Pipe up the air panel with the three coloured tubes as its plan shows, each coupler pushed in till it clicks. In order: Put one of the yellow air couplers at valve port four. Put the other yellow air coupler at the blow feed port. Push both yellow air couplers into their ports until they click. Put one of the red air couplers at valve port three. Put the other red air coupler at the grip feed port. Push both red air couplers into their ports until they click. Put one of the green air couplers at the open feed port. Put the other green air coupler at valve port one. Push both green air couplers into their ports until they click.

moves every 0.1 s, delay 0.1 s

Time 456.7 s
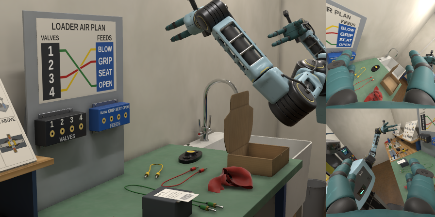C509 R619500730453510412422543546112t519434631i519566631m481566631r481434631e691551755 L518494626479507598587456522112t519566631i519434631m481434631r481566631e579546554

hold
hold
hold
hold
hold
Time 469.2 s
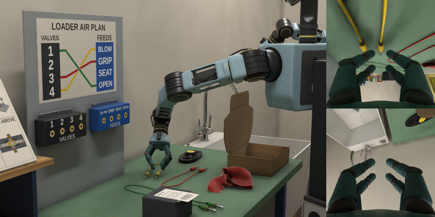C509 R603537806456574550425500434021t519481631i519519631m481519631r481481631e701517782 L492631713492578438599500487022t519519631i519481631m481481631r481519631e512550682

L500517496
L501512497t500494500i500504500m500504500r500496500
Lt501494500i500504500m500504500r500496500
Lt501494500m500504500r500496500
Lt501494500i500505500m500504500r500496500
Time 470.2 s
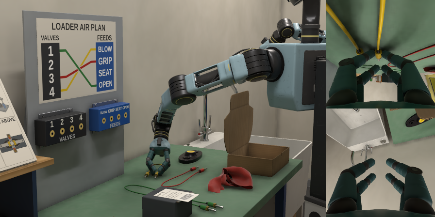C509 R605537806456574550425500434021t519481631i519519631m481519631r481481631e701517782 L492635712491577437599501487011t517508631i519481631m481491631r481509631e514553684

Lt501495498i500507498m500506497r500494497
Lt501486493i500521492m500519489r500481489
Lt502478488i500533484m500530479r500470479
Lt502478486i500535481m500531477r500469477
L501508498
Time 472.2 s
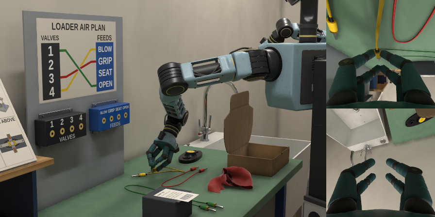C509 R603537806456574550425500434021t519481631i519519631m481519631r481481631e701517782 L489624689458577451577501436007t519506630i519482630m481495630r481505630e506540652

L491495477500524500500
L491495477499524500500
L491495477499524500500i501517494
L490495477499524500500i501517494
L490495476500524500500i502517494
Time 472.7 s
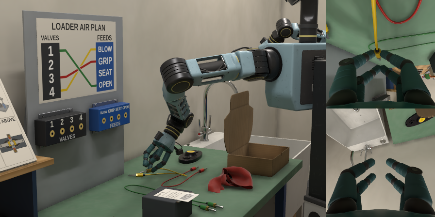C509 R603537806456574550425500434021t519481631i519519631m481519631r481481631e701517782 L485622681445577468551501414007t519506630i519482631m481495630r481505630e509536636

L489495475500524500500i502517493
L488495474500524500500i502517493e526485458
L488495474500523500500i502517493e527486460
L488496474500521500500t499489494i502519492m500516491r500484491e528487465
L489496477500517501500t499490495i502517493m500514493r500486493e524487473
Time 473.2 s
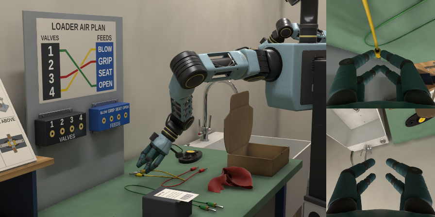C509 R603537806456574550425500434021t519481631i519519631m481519631r481481631e701517782 L479621671437577488519500402007t519506630i519482631m481495630r481505630e518530619

L492497481500513501500t500488494i502520491m500517490r500483490e519489480
L495498488t500489495i502519492m500516492r500484492e512495488
Lt500490496i502517493m500514493r500486493e506498494
Li502517494
Lt500490495i502517493
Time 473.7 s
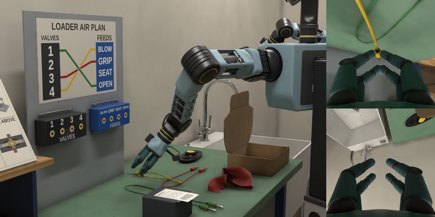C509 R603537806456574550425500434021t519481631i519519631m481519631r481481631e701517782 L476620665436577499502500400007t518506630i519482631m481495630r481505630e525526610

L501499499500500500500i502517493
Li502517493
Li502517493
Li502517493
L502500501i502517493
L502500502i502517493 B500501501
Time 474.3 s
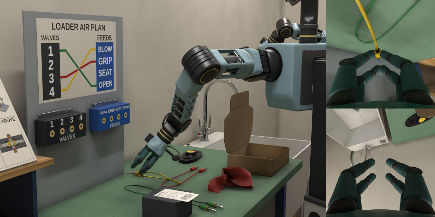C509 R603537806456574550425500434021t519481631i519519631m481519631r481481631e701517782 L476619664436577499502500400007t518506630i519482631m481495630r481505630e526526610

L503499503500501500500i502517493 B499502502
L503499504i502517493 B499503502
L503499505i502517493 B499504503
L504500507i502517493 B499504503
L504500509500501500500i502517493 B499504504
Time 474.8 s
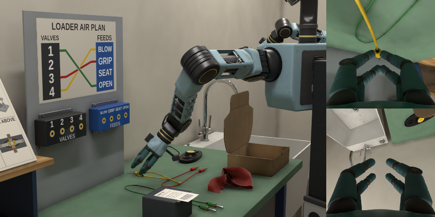C509 R602537805456574550425500434021t519481631i519519631m481519631r481481631e700517782 L475619664436577499502500400007t518506630i519482631m481495630r481505630e525526609

L505499511i502517493 B498505504
L506499512500501500500i502517493 B498506505
L506499512500501500500i502517493 B498506505
L506500513500502500500i502517493 B498507506
L506499515i502517493 B498508506
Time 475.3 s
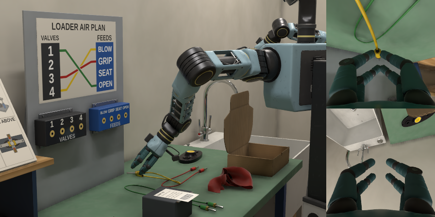C509 R598537802455574549426500432021t519481631i519519631m481519631r481481631e696517781 L475620664436577498502500400007t518506630i519482631m481495630r481505630e521527607

L507500517500502500500i502517493 B497508506
L508500518500502500500i503517493 B497508507
L509499519500502500500i503517493 B497509508
L509499520501502500500i503517493 B497510508
L509499521501502500500i503517493 B497511508
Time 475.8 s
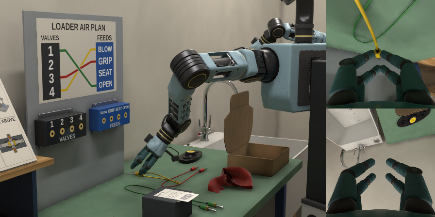C509 R591537798454574548428500431021t519481631i519519631m481519631r481481631e690517779 L475620663436577498502499400007t518506630i519482631m481495630r481505630e516529605

L510500522500502500500i503517493 B497511509
L510500523500503500500i503517493 B496511509
L511499525500503500500i503517493 B496512510
L511499525500503500500i503517493 B496512510
L511499526500503500500i503517493 B496513510
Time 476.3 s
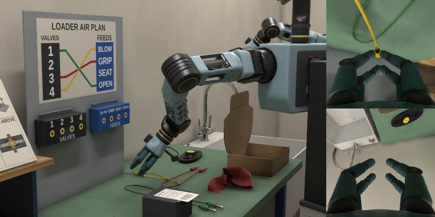C509 R583537791452574546430500428021t519481631i519519631m481519631r481481631e682517776 L475620663436577498502500400007t518506630i519482631m481495630r481505630e510532602

L511499527i503517493 B496513511
L511499528500503500500i503517493 B496513511
L512500529500503500500i503517493 B496514511
L513499530501503500500i503517493 B496515512
L513499530501503500500t500491496i503517493 B495515512
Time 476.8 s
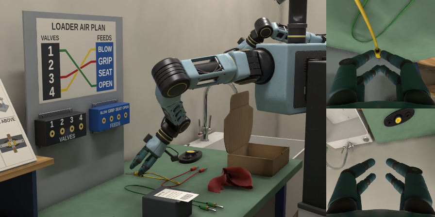C509 R573537784450574545433500425021t519481631i519519631m481519631r481481631e673517772 L475620662436577498502500400007t518506630i519482631m481495630r481505630e502535600

L513499531500503500500i503517493 B495515512
L514499532500504500500i503517493e487507530 B495515512
L514500533500504500500i503517493e487506533 B495515513
L513500533i503517493 B495515513
L513499533500503500500i503517493 B495516513
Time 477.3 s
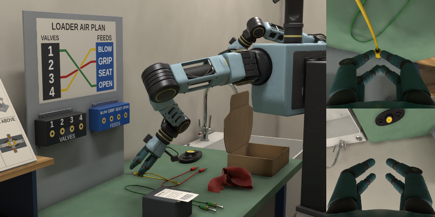C509 R563537774448574542437500422021t519481631i519519631m481519631r481481631e663517767 L474620662436577498502500400007t518506630i519482631m481495630r481505630e495538599

L514499534500504500500i503517493 B495516513
L514499534501504500500i503517493 B495516513
L514499534501504500500i503517493 B495517513
L515499535501504500500i503517493 B495517514
L515500535500504500500i503517493 B495517514
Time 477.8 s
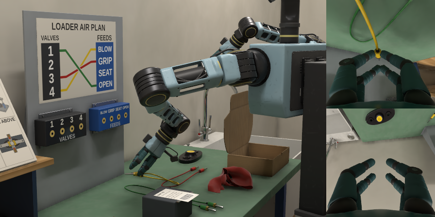C509 R552537764446574540441500419021t519481631i519519631m481519631r481481631e653517762 L474620661436577498503500400007t518506630i519482631m481495630r481505630e489542598

L515499536500504500500i503517493e495505537 B494517514
L515499536500504500500i503517493 B494517514
L515499535i503517493 B495516514
L515499535501504500500i503517493 B495516513
L515499536500504500500i503517493 B495517513
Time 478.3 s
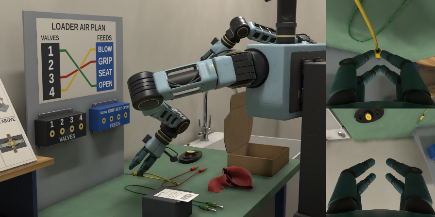C509 R541537752444574537445500416021t519481631i519519631m481519631r481481631e642517756 L474620661436577498503500400007t518506630i519482631m481495630r481505630e485544597

L515499536500504500500i503517493 B495517514
L514499535500504500500i503517493 B495517514
L514500534501504500500i503517493 B494517514
L514499534501504500500i503517493 B494516513
L515499534501504500500i503517493e505503533 B495516513
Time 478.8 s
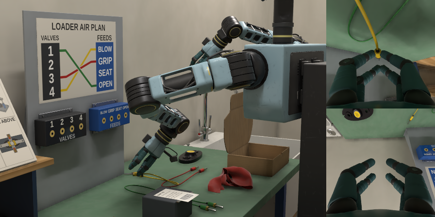C509 R531537740442575534450500414021t519481631i519519631m481519631r481481631e631517749 L474620660436577498503499400007t518506630i519482631m481495630r481505630e483548596

L515499534i503517493 B495516513
L514500534500503500500i503517493 B495516513
L513499534500504500500i503517493 B495516513
L513499532500504500500i503517493 B495516513
L513499531501504500500i503517493 B495515512
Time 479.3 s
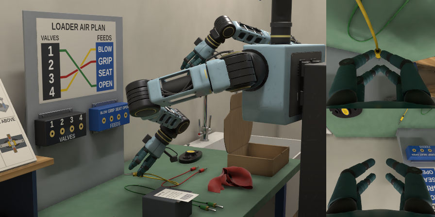C509 R522537728441574531454500411021t519481631i519519631m481519631r481481631e622517741 L474620660436577497503500400007t518506630i519482631m481495630r481505630e483549595

L513499531501503500500t500489495i503519492m500516492r500484492 B495514512
L513499531501503500500t500490496i503517493m500514493r500486493 B496514512
L513499531500504500500t500489495i503519492m500516492r500484492 B496514512
L512499529t500487493i503523490m500519489r500481489 B496514511
L511499528501503500500t500488494i503521491m500518490r500483490 B495514511
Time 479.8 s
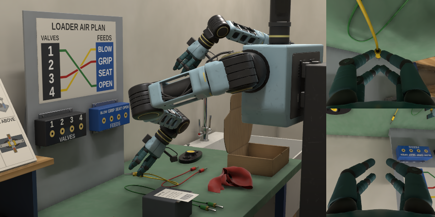C509 R514537717439574528458500409021t519481631i519519631m481519631r481481631e613517735 L474620660436577497503500400007t518506631i519483630m481495630r481505630e485552593

L511499527501503500500t500490495i503517493m500514493r500486493e512501525 B496513511
L511499526501503500500i503517493e512500524 B496513510
L511499526501503500500t500489495i503519492m500516492r500484492e512499523 B496512510
L511499525500503500500t500487493i503522490m500519489r500481489 B496512510
L510499523500503500500t500485491i503526487m500522486r500478486 B497511509
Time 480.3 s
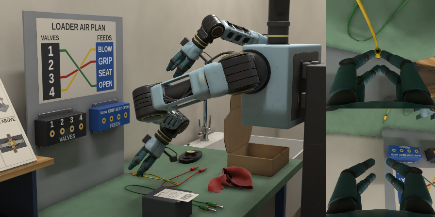C509 R508537706438574526462500408021t519481631i519519631m481519631r481481631e606517728 L474620660436577498504500400007t518506630i519483630m481495630r481505630e489552592

L510499522500503500500t500490495i503518492m500515492r500485492 B497511508
L509499521501503500500t500491496i503517493m500514493r500486493 B497510508
L509499520i503517493 B497510508
L508499519501503500500i503517493 B497509508
L508500517i503517493 B497509507
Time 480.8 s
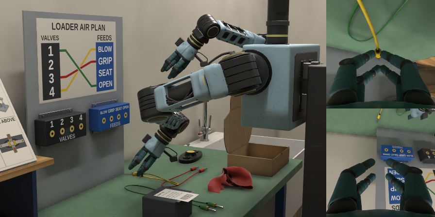C509 R503537698438574523465500406021t519481631i519519631m481519631r481481631e600516723 L474619660436577498503500400007t518506630i519483630m481495630r481505630e492553591

L507500516500502500500i503517493 B497508507
L507499515500502500500i503517493 B498507506
L506499514i503517493 B498507506
L506499513i503517493 B498507505
L505499511501502500500i503517493 B498506504
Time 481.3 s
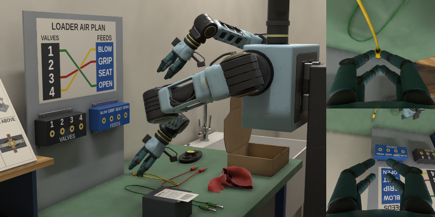C509 R499537691437574522467500406021t519481631i519519631m481519631r481481631e596516718 L474620660436577498503499400007t518506630i519483630m481495630r481505630e496553590

L505499509i503517493 B498505504
L504499509i503517493 B499504504
L504499507i503517493 B499503503
L503499507500501500500i503517493 B499503502
L503499505i503517493 B499503502
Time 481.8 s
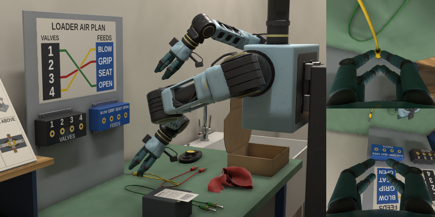C509 R497537687437574521469500405021t519481631i519519631m481519631r481481631e594516716 L474620661436577498503500400007t518506630i519483630m481495630r481505630e499554589

Li503517493
L502499501i503517493 B500501501
Li503517493
Li503517493
Li503517493
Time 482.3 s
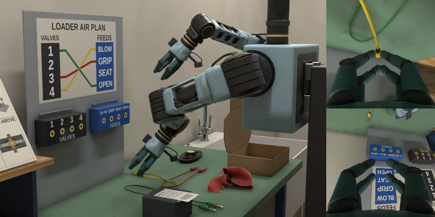C509 R496537686436574521469500405021t519481631i519519631m481519631r481481631e593516715 L474619661436577498503500400007t518506630i519483630m481495630r481505630e500554589

Li503517493
Li503517493
Li503517493
Li503517493
Li503517493
Li503517493
Li503517493
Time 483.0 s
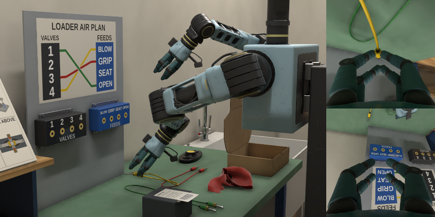C509 R496537686436574521469500405021t519481631i519519631m481519631r481481631e593516715 L474620661436577498503500400007t518506630i519483630m481495630r481505630e500554589

Li503517493
Li503517493
Li503517493
Li503517493
L502499497i503517493 B501500500
L504499495i503517493 B504499499
L506499492i503517493 B507499499
L508500491i503517493 B510498499
L510500489i503517493 B512498499
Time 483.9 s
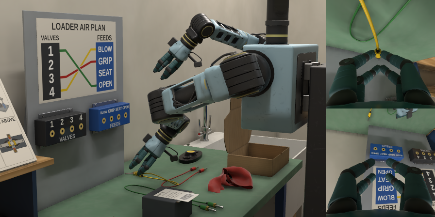C509 R496537687436574521469500405021t519481631i519519631m481519631r481481631e592516716 L474619661436577499502500400007t518506630i519483630m481495630r481505630e498554590

L512500487500499500500i503517493 B514498498
L513500486i503517493 B514498498
L514499485t500488494i503520491m500517490r500483490 B513497498
L513499486t500485492i502524488m500521487r500479487 B511498498
L511499489t501488494i503520491m500517490r500483490 B509498499
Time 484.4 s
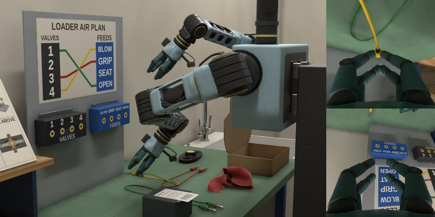C509 R490537692437575521468500405021t519481631i519519631m481519631r481481631e587517720 L473620662436577499502500400007t518506630i519483630m481495630r481505630e490555591

L508499491i503520491 B507499499
Lt500490496i503516494m500514493r500486493
L503499496i503516494
Lt500490495i503516493
Li503516493
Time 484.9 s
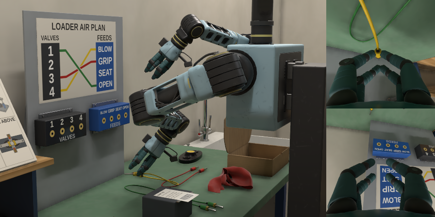C509 R488537694437574521468500405021t519481631i519519631m481519631r481481631e585516722 L474620661436577499502500400007t518506631i519483630m481495630r481505630e486555592

Li503516493
Li503517493
Li503517493
Li503517493
Li503517493
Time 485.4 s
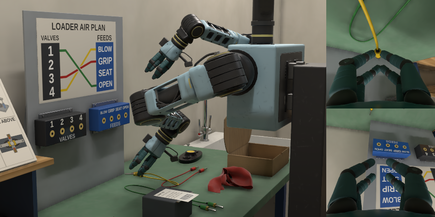C509 R488537694437574521468500405021t519481631i519519631m481519631r481481631e585517722 L474619661436577498502500400007t518506630i519483630m481495630r481505630e487555592

Li503517493
Li503517493
Li503517493
Li503517493
Li503517493
R506496495499502500500 L506499498i503517493
R514492491497505499500 L513499499i503517493
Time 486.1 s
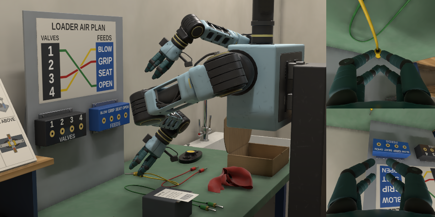C509 R488537694437574521468500405021t519481631i519519631m481519631r481481631e585516722 L474619661436577499502500400007t518506630i519483630m481495630r481505630e487555592

R520496487495509498500 L522499499i503517493
R520507486493511497500 L529499499i503517493
R512522490492514496500 L529499499i503517493
R501534496491516495500 L525500499i503517493
R490542502491518495500 L517500499i503517493
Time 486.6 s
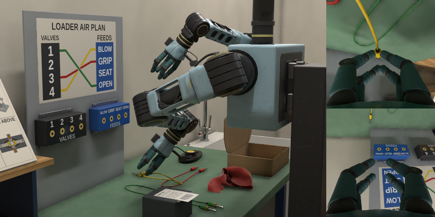C509 R495539690441577523457494410021t519481631i519519631m481519631r481481631e585516722 L482619661436577499502500400007t518506630i519483630m481495630r481505630e489557594

R484545506492520495500 Li503517493
R481546508493521495500 Li503517493
R481546509493521495500e474511495 Li503517493
R482547509494521495500e474511494 Li503517493
R483547509495522495500e472511492 Li503517493
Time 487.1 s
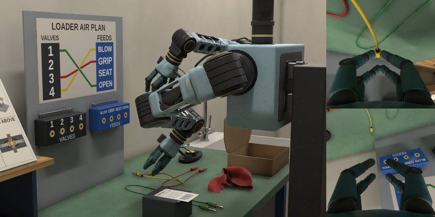C509 R489557693454584528433488427021t519481631i519519631m481519631r481481631e576521721 L486619661436577499502500400007t518506630i519483630m481495630r481505630e490557595

R483547510497522495500 Li503517493
R484548510497523495500 Li503517493
R485549510498523496500 Li503517493
R486551509499523496500 Li503517493
R488553510501522496500 Li503517493
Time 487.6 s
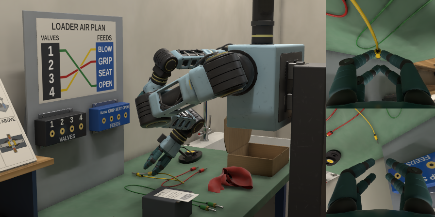C509 R482577698471589535413490452021t519481631i519519631m481519631r481481631e564526717 L487619661436577499502500400007t518506630i519483630m481495630r481505630e490557595

R489554510502522496500 Li503517493
R490557511504522496500 Li503517493
R489559511505522497500e471526475 Li503517493
R490559512505519497500e472526473 Li503517493
R490555513505516498500e474525472 Li503517493
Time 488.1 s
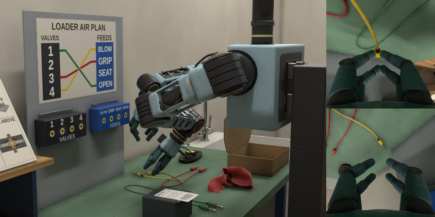C509 R477600704490590543402498483021t519481631i519519631m481519631r481481631e552536710 L487619661436577499502500400007t518506630i519483630m481495630r481505630e490557595

R491547512504511499500 Li503517493
R492537511 Li503517493
R494524508 Li503517493
R497512505501501501500 Li503517493
Li503517493
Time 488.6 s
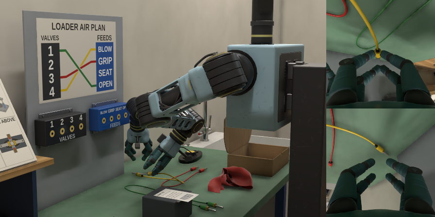C509 R474619709500588548400501498021t519481631i519519631m481519631r481481631e544545701 L487619661436577499502500400007t518506630i519483630m481495630r481505630e490557595

Li503517493
Li503517493
Li503517493
Li504517493
Li504517493
R500499498 L500500498i504517493
Li504517493
Li504517493
Li504517493
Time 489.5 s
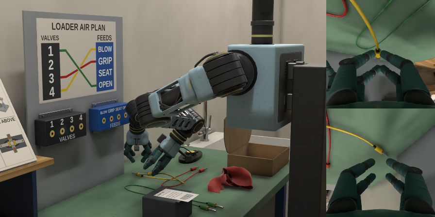C509 R473620709499587549400500499021t519481631i519519631m481519631r481481631e544546700 L486619661436577499502500400007t518506630i519483630m481495630r481505630e490557595

Li504517493
Li504517493
Li504517493
R501496498 Li504517493
R503486497 Li504517493
R507473495499500500500 Li504517493
R513460491 Li504517493
R519452486498500500500 Li504517493
